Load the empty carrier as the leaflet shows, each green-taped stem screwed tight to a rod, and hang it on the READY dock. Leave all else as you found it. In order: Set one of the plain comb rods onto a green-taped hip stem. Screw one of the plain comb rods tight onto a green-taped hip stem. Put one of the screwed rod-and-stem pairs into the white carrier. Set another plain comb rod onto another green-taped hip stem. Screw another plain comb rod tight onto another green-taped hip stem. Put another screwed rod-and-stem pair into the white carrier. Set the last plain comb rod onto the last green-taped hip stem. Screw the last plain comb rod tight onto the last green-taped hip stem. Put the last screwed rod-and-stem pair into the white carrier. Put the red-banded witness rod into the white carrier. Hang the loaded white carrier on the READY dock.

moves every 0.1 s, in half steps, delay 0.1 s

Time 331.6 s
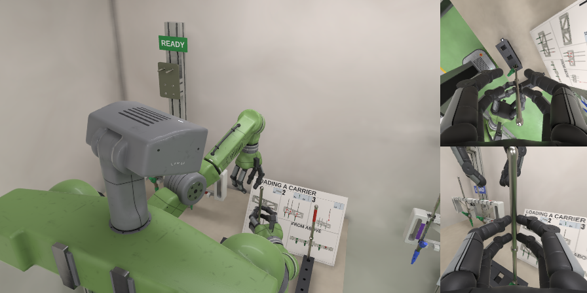C528 R541684470485502599599499516005t518490647i518511646m482511646r482490646e517710344 L529663484500600500583500556034t519525646i518474647m482476646r482525646e478629433

R497490497
R497490497
R498490499
R498490499
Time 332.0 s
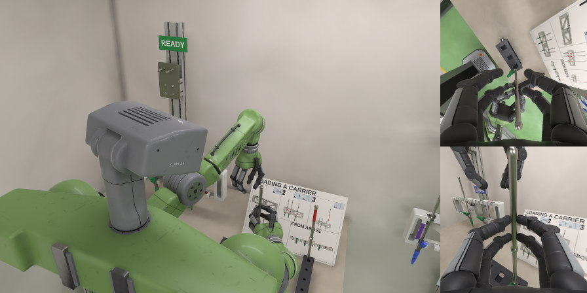C528 R541682470485502599599499516005t518490647i518511646m482511646r482490646e517710344 L529663484500600500583500556034t519525646i518474647m482476646r482525646e478629433

R496488498
R497488497
R497488497
R498490499
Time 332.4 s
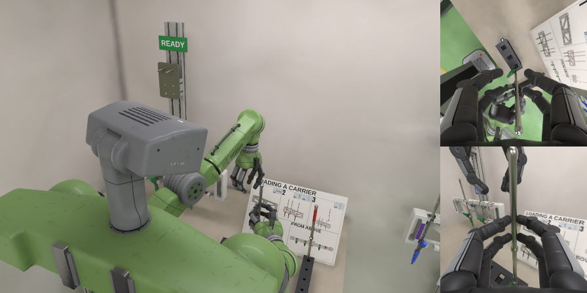C528 R541681470484502599599499516005t518490646i518511646m482511646r482490646e517709345 L529663484500600500583500556034t519525646i518474647m482476646r482525646e478629433

R498492499
hold
hold
hold
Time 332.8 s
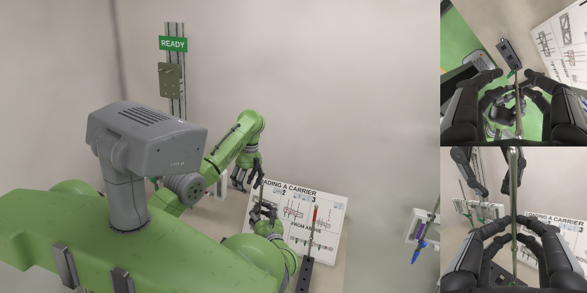C528 R541680470484502599599499516005t518490646i518511646m482511646r482490646e518709345 L529663484500600500583500556034t519525646i518474647m482476646r482525646e478629433

R496484498 L484498507
R496466498 L468498519
R496444498 L449500535
R496432498 L434500549
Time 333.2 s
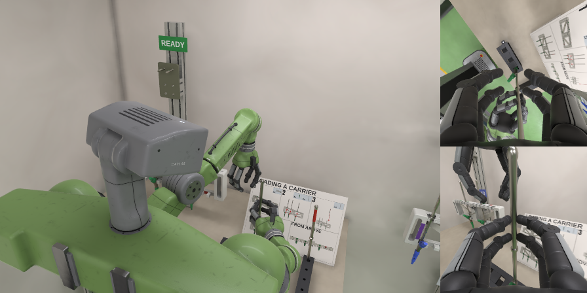C528 R541675470484502599599499516005t518490646i518511646m482511646r482490646e518708346 L525663487500600500583500556034t519525646i518474647m482476646r482525646e476629434

R496422498 L422500559
R496422500 L418500561
R491426511 L423500555500494500500
R487436527 L434500544500486500500i500501500
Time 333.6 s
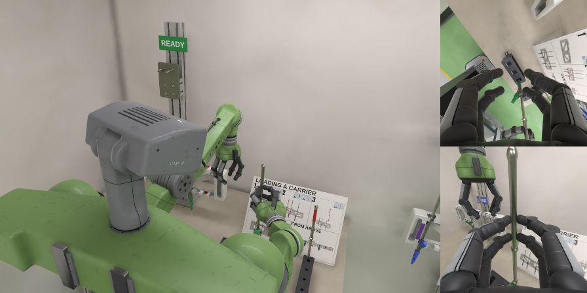C528 R540658471484502599599499516005t518490647i518511646m482511646r482490646e522703354 L508664501500600499582500558034t519525646i518474647m482476646r482525646e467629441

R480460553 L448498531502476501500t500496499i500506498m500505499r500495499
R475490576 L461498521502466501500t500499500i500502500m500501500r500499500
R473518580 L469498513500462500500t500497499i500504499m500504499r500496499
R474538574t501515492i500478489m500484493r500518492 L469498513500462500500t500500501i500499501m500499501r500501501
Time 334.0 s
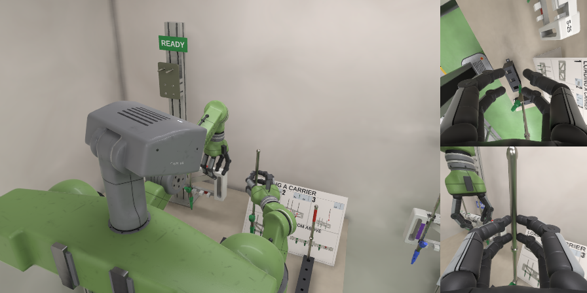C528 R535654486484502599599499516005t518490647i518511646m482511646r482490646e524700366 L499664507500600500567500574029t519523646i518478646m482478646r482522646e462628444

R477554562501502498500 L467498512500462500500t500498500i500504500m500503500r500497500
R480562553 L467498512502460501500t500500501i500500501m500499501r500501501
R484564545 L468498510502460501500
R485560537 L468498510500462500500i500500501m500500501r500500501
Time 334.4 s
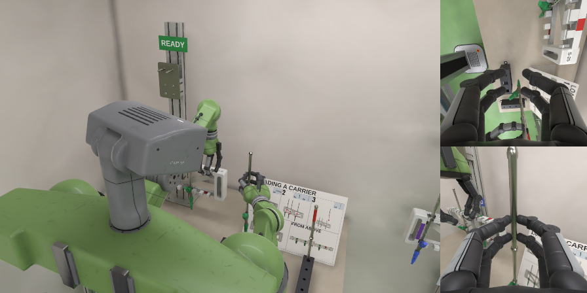C528 R531667498485502599599498515005t519491646i518511646m482511646r482490647e523701370 L492664510500600500543500590027t519522647i518479647m482478646r482522646e458627445

R489546526 L467498512500462500500i500499500
R493530517 L469498513500462500500t500499500i500500499m500501500r500499500
R497512507 L472498510500466500500
L475498507500470500500
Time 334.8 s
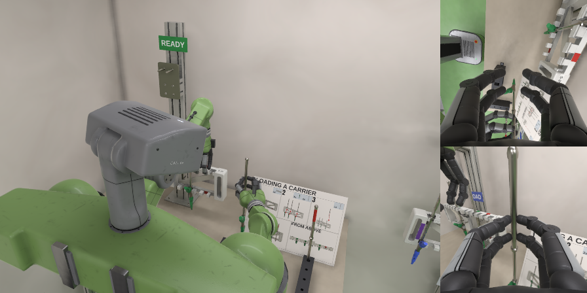C528 R530674503485502599599498515005t519491646i518511646m482511646r482490647e522702371 L486664514500600500520500598027t519522647i518479646m482479647r482521647e456625446

R500498496 L483498504500478500500i500500501
L489498500500486500500i500500501
L493498497
hold
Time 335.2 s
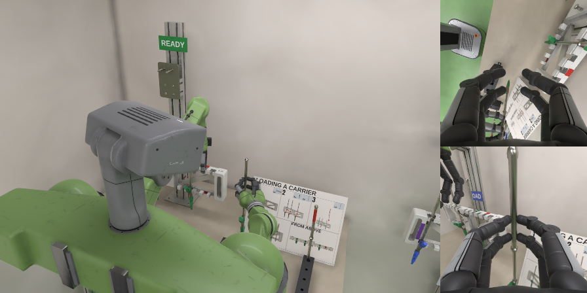C528 R530674503485502599599498515005t519491646i518511646m482511646r482490647e522702371 L483664515500600500505500600027t519521647i518479647m482479647r482521647e453624447

L499498497
hold
Le503522508
hold
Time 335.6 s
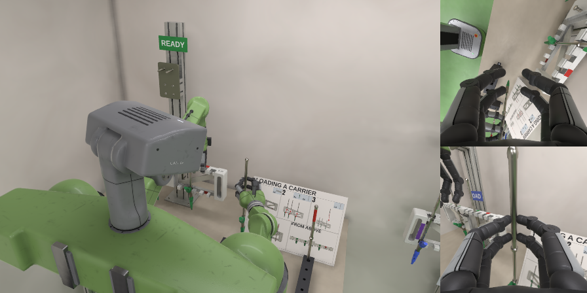C528 R530674503485502599599498515005t519491646i518511646m482511646r482490647e522702371 L483664515500600500505500600026t519521647i518479647m482479647r482521647e453624447

hold
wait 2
L500500494
R502496494 L502498494
L502498494
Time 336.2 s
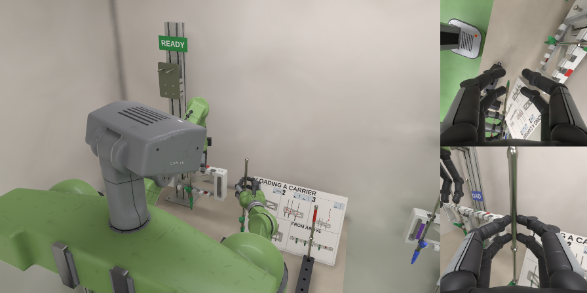C528 R530674503485502599599498515005t519491646i518511646m482511646r482490647e522702371 L483664515500600500505500600026t519521647i518479647m482479647r482521647e454625447

Le503510503
R499498497
hold
hold
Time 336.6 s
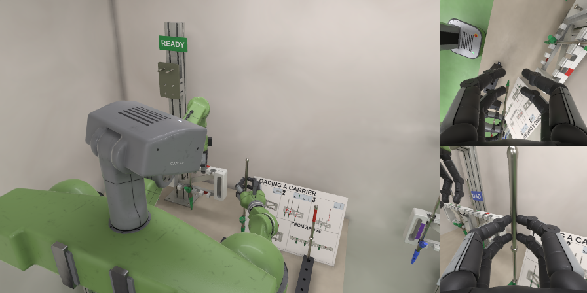C528 R530674503485502599599498515005t519491646i518511646m482511646r482490647e522702371 L484664515500600500505500600026t519521647i518479647m482479647r482521647e454626447

hold
hold
Rt499515493i501477488m501485494 B500504500
B500509500
B500515500
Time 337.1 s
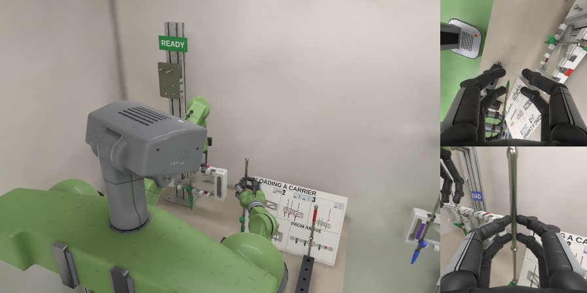C528 R530674503485502599599499515005t518490646i518511646m482512646r482490647e522702371 L483664515500600500505500600026t519521647i518479647m482479647r482521647e454626448

B500521500
B501527500
B501532500
B501537500
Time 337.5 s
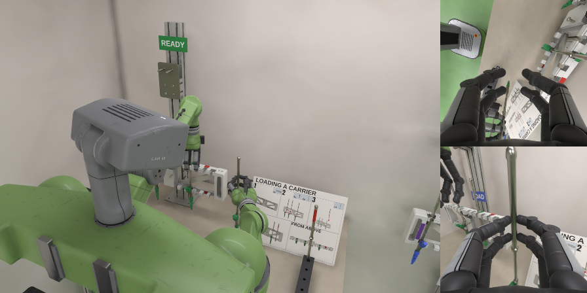C528 R521674507485502599599498515005t518490646i518511646m482512646r482490647e514702375 L475664519500600500505500600026t519521647i518479647m482479647r482521647e446626451

B500542500
B500546500
B501550500
B501554500
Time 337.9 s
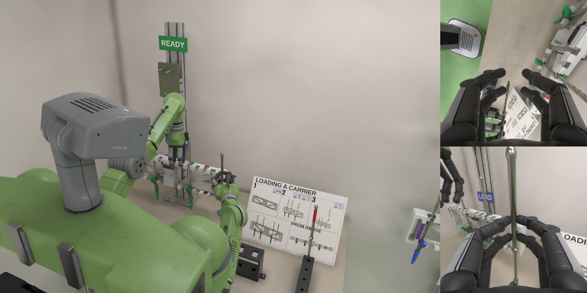C528 R501674515485502599599498515005t518490646i518511646m482512646r482490647e493702384 L455664528500600500505500600026t519521647i518479647m482479647r482521647e425626460

B501557500
B501560500
B501562500
B501564500
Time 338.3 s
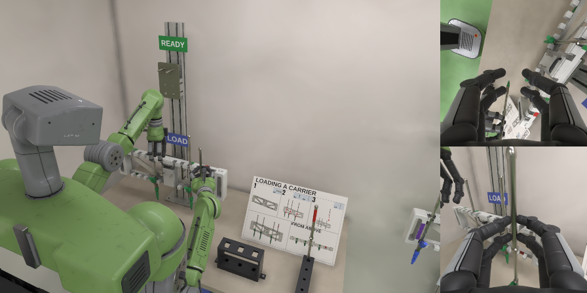C528 R481674525485502599599498515005t518490646i518511646m482512646r482490647e477702392 L435664537500600500505500600026t519521647i518479647m482479647r482521647e408626468

B501565500
B501566500
B501567500
B501566500
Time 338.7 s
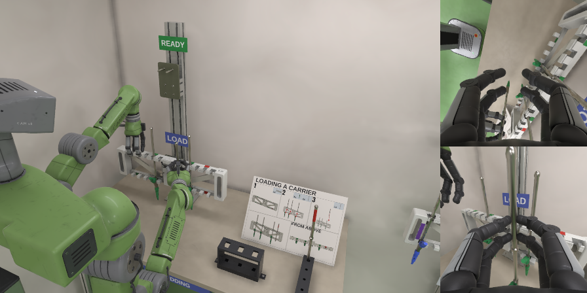C528 R452674538485502599599498515005t518490646i518511646m482512646r482490647e445702406 L406664550500600500505500600026t519521647i518479647m482479647r482521647e376626482

B501565500
B501564500
B501562500
L500498494 B501559500
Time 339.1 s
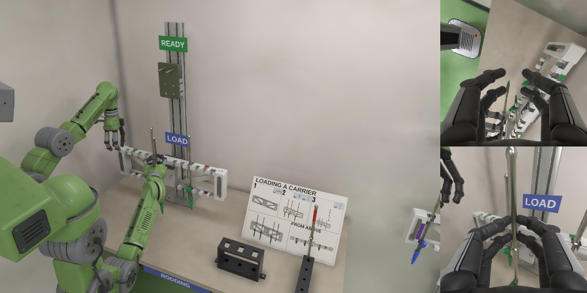C528 R430674548485502599599498515005t518490646i518511646m482512646r482490647e426702414 L384664560500600500505500600026t519521647i518479647m482479647r482521647e357626491

B501556500
B500553500
B500550500
B501545500
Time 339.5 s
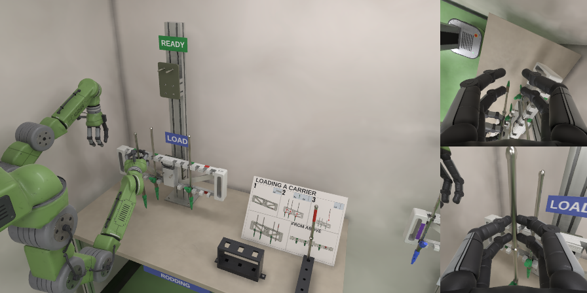C528 R406674558485502599599498515005t518490646i518511646m482512646r482490647e399702426 L360664571500600500505500600026t519521647i518479647m482479647r482521647e330626503

B501541500
B501536500
B500531500
B500526500
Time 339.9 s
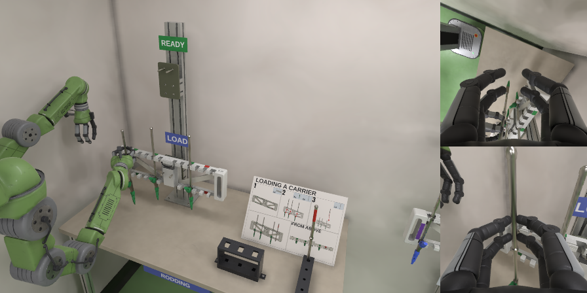C528 R391674565485502599599498515005t518490646i518511646m482512646r482490647e384702433 L345664577501600500505500600026t519521647i518479647m482479647r482521647e316626509

B500520500
B501514500
B500509500
hold
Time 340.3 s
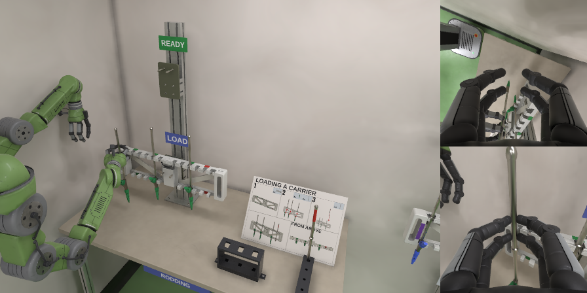C528 R385674568485502599599498515005t518490646i518511646m482512646r482490647e378702436 L339664580501600500505500600026t519521647i518479647m482479647r482521647e310626512

hold
hold
hold
hold
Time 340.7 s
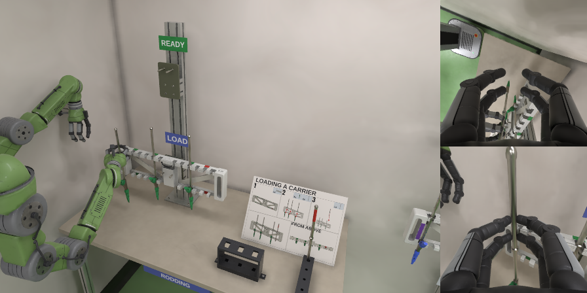C528 R386674567485502599599498515005t518490646i518511646m482512646r482490647e378702436 L340664579500600500505500600026t519521647i518479647m482479647r482521647e310626512

hold
hold
R504498510
R513498525
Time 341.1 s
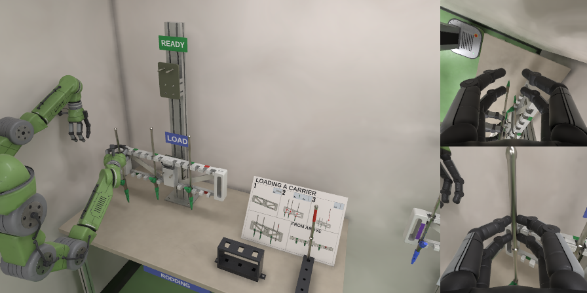C528 R385674568485502599599498515005t518490646i518511646m482512646r482490647e378702436 L339664580500600500505500600026t519521647i518479647m482479647r482521647e310626512

R521496539
R522498546
R518498540
R513496527t501516492
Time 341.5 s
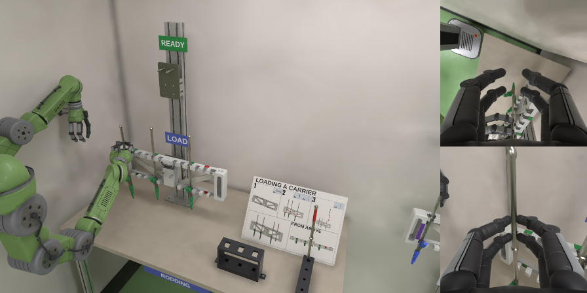C528 R390674577485502599599498515005t518490646i518511646m482512646r482490647e380699443 L339664580500600500505500600026t519521647i518479647m482479647r482521647e310626512

R506496511
R500496500
hold
hold
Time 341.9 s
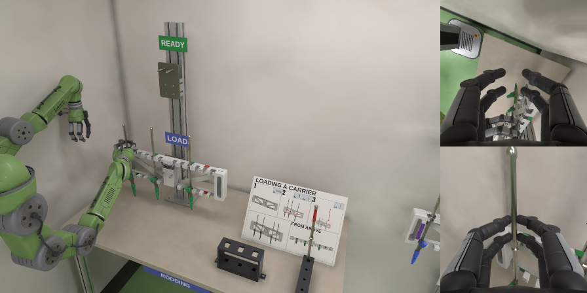C528 R391674580485502599599498515005t518490646i518511646m482512646r482490647e382698446 L339664580500600500505500600026t519521647i518479647m482479647r482521647e310626512

hold
hold
hold
hold
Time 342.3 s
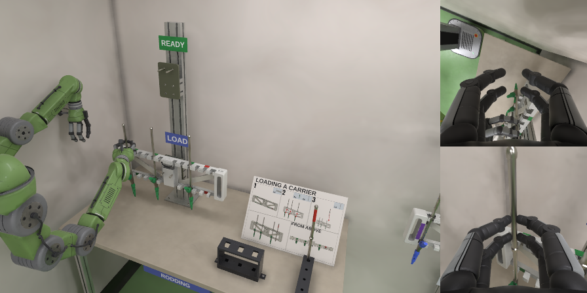C528 R391674580485502599599498515005t518490646i518511646m482512646r482490647e382698447 L339664580500600500505500600026t519521647i518479647m482479647r482521647e310626512

hold
R503496503499500502500
R507498509497500503500
R508498512497500503500
R509500515
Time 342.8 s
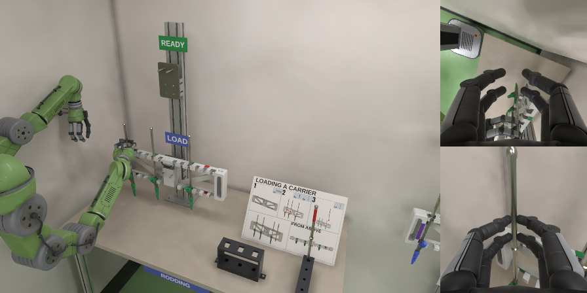C528 R392674581485503599599499515005t518490646i518511646m482512646r482490647e382697448 L339664579500600500505500600026t519521647i518479647m482479647r482521647e310626512

R509496515499500502500
R507496514
R507496514
R507498514
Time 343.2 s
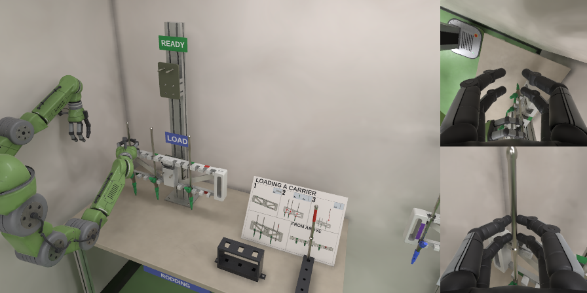C528 R394674585485504599599501515005t518490646i518511646m482512646r482490647e384694452 L339664580500600500505500600026t519521647i518479647m482479647r482521647e310626512

R506496511
R505496509
R503498508
R502498505
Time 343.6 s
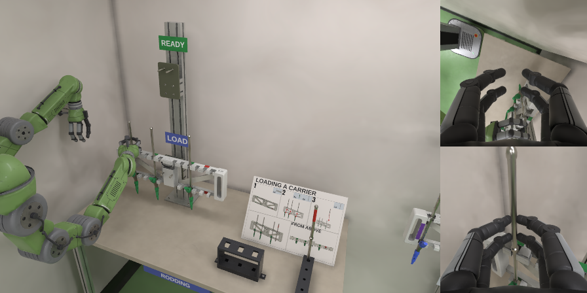C528 R395674588485504599599501515005t518490646i518511646m482512646r482490647e385692455 L339664580500600500505500600026t519521647i518479647m482479647r482521647e310626512

hold
R501496498
R499502497
R499504497
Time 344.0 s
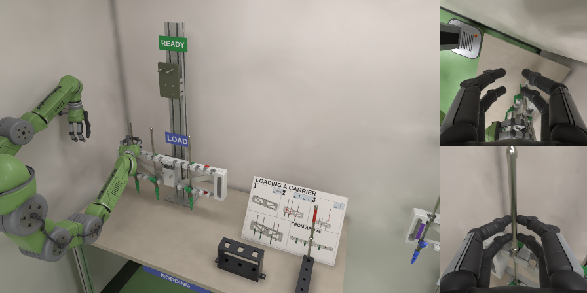C528 R395674589485504599599501515005t518490646i518511646m482512646r482490647e385692455 L339664580500600500505500600026t519521647i518479647m482479647r482521647e310626512

R500508496
R500508496
R499508497
R499506497
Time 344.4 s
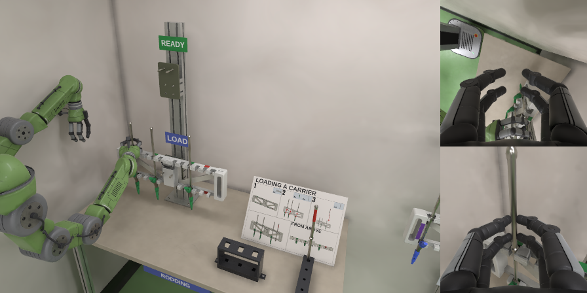C528 R396676589485504599599501515005t518490646i518511646m482512646r482490647e385693455 L339664580500600500505500600026t519521647i518479647m482479647r482521647e310626512

hold
hold
hold
R499500497t500509496i500487494m500491497r500510496
Rt500501500i500499500m500499500r500501500
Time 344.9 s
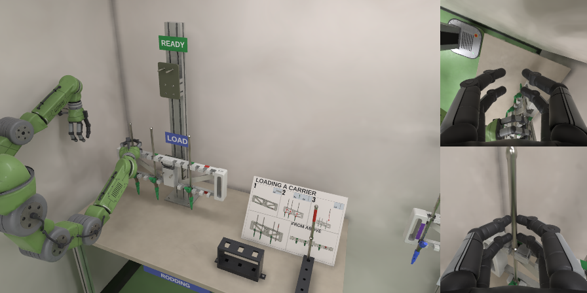C528 R395677589485504599599501515005t518490646i518512646m482512647r482490647e385693455 L339664580500600500505500600026t519521647i518479647m482479647r482521647e310626512

Rt500499500i500501500m500501500r500499500
Rt500499500i500501500m500501500r500499500
Rt500498499i500501499m500502499r500498499
Rt500498499i500502499m500502499r500498499
Rt500493500i500506500m500506500r500493500
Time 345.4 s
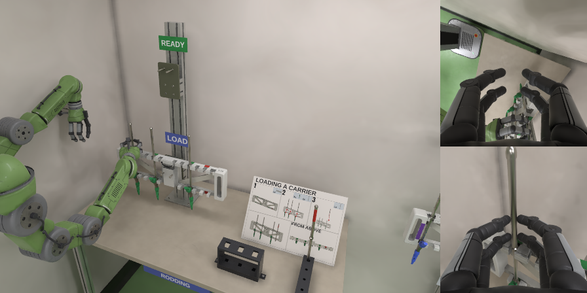C528 R395677589485504599599501515009t518488647i518513646m482514647r482488647e385693455 L339664580500600500505500600026t519521647i518479647m482479647r482521647e310626512

Rt500494500m500505500r500494500
Ri500503500m500503500
Rt500499500i500501500
R500498489
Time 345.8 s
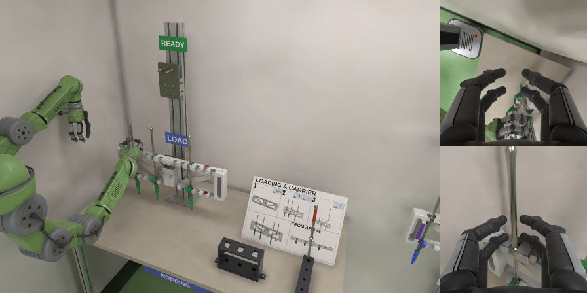C528 R395677589485504599599501515021t518481646i518518646m482519646r482482647e385693455 L339664580500600500505500600026t519521647i518479647m482479647r482521647e310626512

R501498477
R505496463t500499500i500501500m500501500r500499500
R505496450
R511496437t500496500i500504500m500503500r500496500
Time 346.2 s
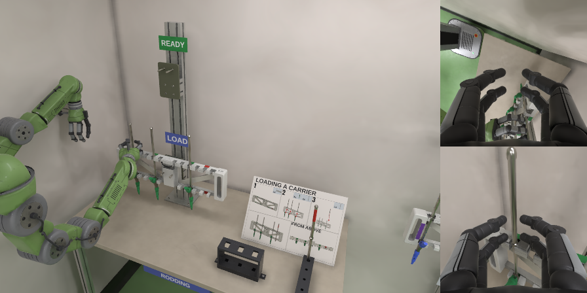C528 R396677584485504599599501515021t518481646i518519646m482519646r482481647e384696449 L339664580500600500505500600026t519521647i518479647m482479647r482521647e310626512

R518500421t500497500
R529506410t500497500m500503500r500496500
R540516408502500501500r500498500
R554526416
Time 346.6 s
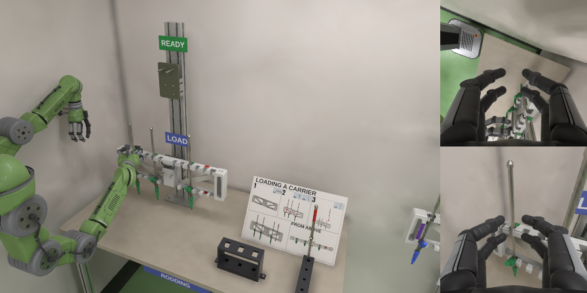C528 R400678570485504599599501515028t518478646i518522646m482522646r482478647e384701439 L339664580500600500505500600026t519521647i518479647m482479647r482521647e310626512

R565538425
R574544431503500499500
R575546434
R575546434
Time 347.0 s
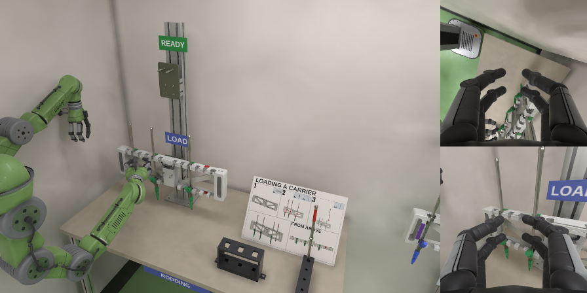C528 R415686552486503599599501514029t518477646i518522646m482523646r482477647e385707426 L339664579500600500505500600026t519521647i518479647m482479647r482521647e310626512

R575544434502500501500
R575544434
R577544434503500499500
R577544434503500499500
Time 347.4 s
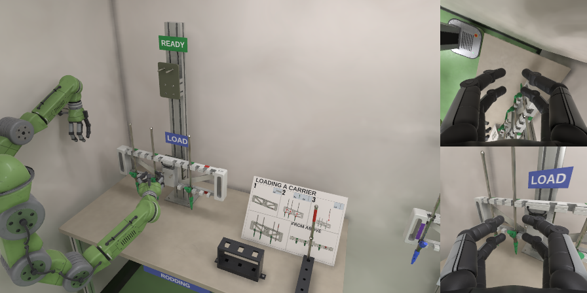C528 R432696538486502599599501514029t518477646i518522646m482523646r482477647e388709421 L339664579500600500505500600026t519521647i518479647m482479647r482521647e310626512

R574546435
R571544438502500501500
R562538445
R549528455
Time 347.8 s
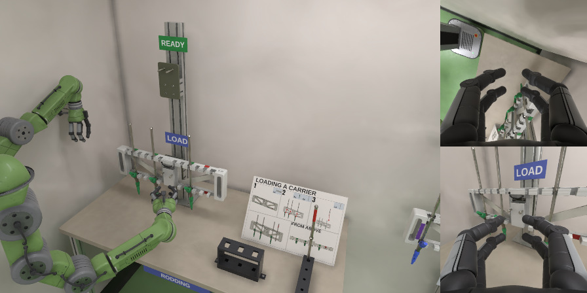C528 R448706525486500599599501514029t518477646i518522646m482523646r482477647e393709419 L340664579500600500505500600026t519521647i518479647m482479647r482521647e310626512

R535520469501500498500
R518510482
R506504492
hold
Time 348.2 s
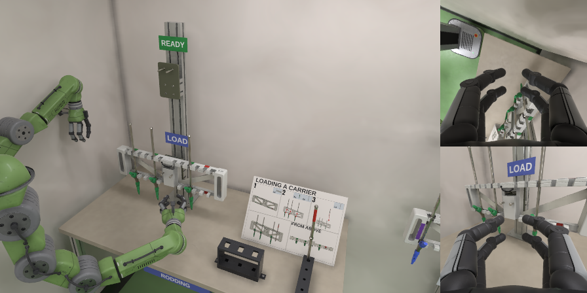C528 R454710520485500599599500515029t518477646i518522646m482523646r482477647e396709419 L340664579500600500505500600026t519521647i518479647m482479647r482521647e310626512

hold
R498496499
hold
R498498499
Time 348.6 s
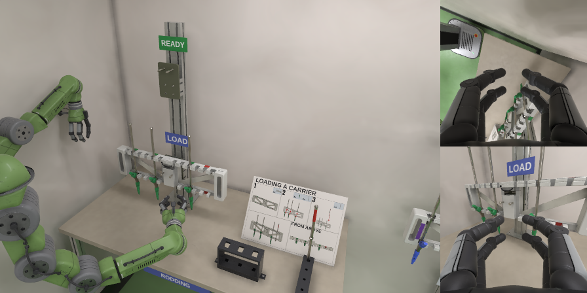C528 R454710520485500599599500515029t518477646i518522646m482523646r482477647e396709419 L340664579500600500505500600026t519521647i518479647m482479647r482521647e310626512

R497498501
L494498498
hold
hold
hold
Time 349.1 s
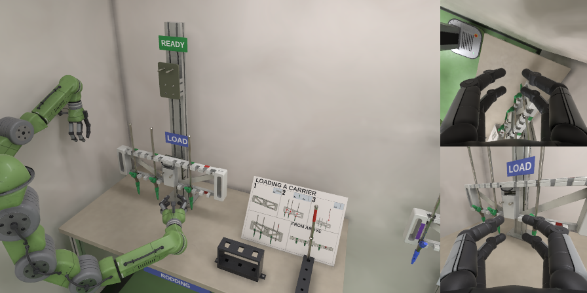C528 R454710520485500599599500515029t518477646i518522646m482523646r482477647e396709419 L339664580500600500505500600026t519521647i518479647m482479647r482521647e310626512

B500499500
B500495500
B500490500
B500484500
L505498493 B499479500
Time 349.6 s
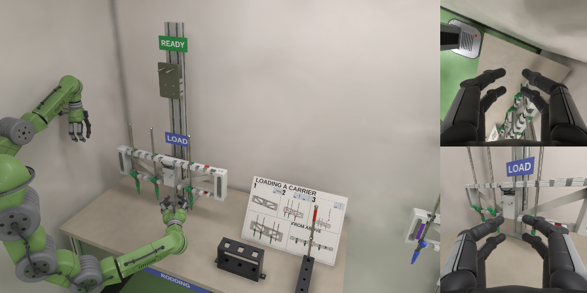C528 R456709520486500599599500514029t518477646i518522646m482523646r482477647e398709419 L340664579501600500505500600026t519521647i518479647m482479647r482521647e311626511

B499473501
B499468501
B499463500
B499459500
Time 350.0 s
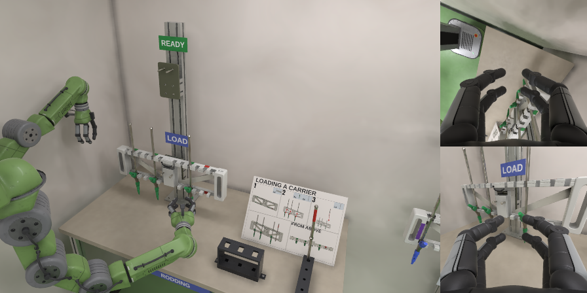C528 R467710514485500599599500515029t518477646i518522646m482523646r482477647e412709412 L352664573500600500505500600026t519521647i518479647m482479647r482521647e325626505

B499454501
B499450501
B499447501
B499444501
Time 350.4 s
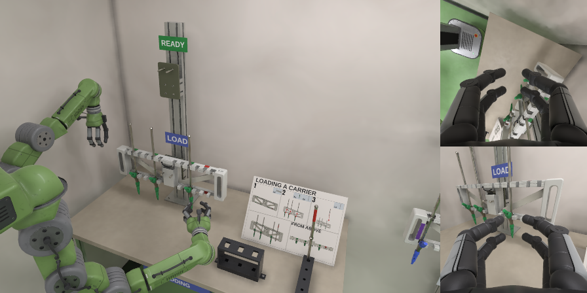C528 R485710506485500599599500515029t518477646i518522646m482523646r482477647e430709404 L370664565500600500505500600026t519521647i518479647m482479647r482521647e343626496

B499441501
B499438500
B499437500
B499436501
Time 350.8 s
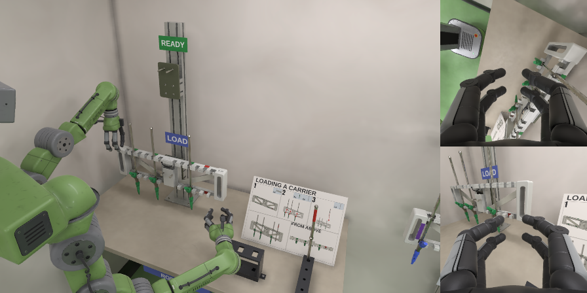C528 R509710496485500599599500515029t518477646i518522646m482523646r482477647e454709393 L393664555500600500505500600026t519521647i518479647m482479647r482521647e367626486

R499498497 B499435501
B498435501
B498435501
B499436501
